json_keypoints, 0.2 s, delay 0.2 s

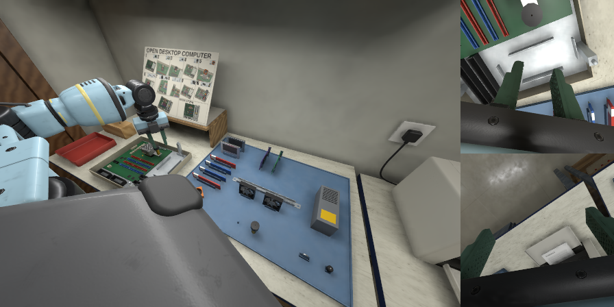R 331 -374 400, 0 0 -100, 0 100 0, 110. L 293 637 120, 0 1 -100, 98 -18 0, 33. Base. Head 49 41. Camera 180 63 509, 49 56 -66, 75 -66 0
{"right": {"points": [330.7, -374.1, 519.9, 330.9, -439.0, 399.8, 330.9, -309.0, 399.9]}, "left": {"points": [292.6, 635.3, 240.4, 318.8, 631.8, 120.4, 266.3, 641.4, 120.5]}, "base": [0.0, 0.0, 0.000], "head": [0.852, 0.721]}

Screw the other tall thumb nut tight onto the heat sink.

{"right": {"points": [330.7, -373.9, 520.1, 331.0, -438.9, 400.1, 330.9, -308.9, 400.2]}, "left": {"points": [308.0, 535.3, 240.6, 340.3, 539.2, 120.6, 276.3, 532.9, 120.5]}, "base": [0.0, -0.2, 0.000], "head": [0.850, 0.721]}
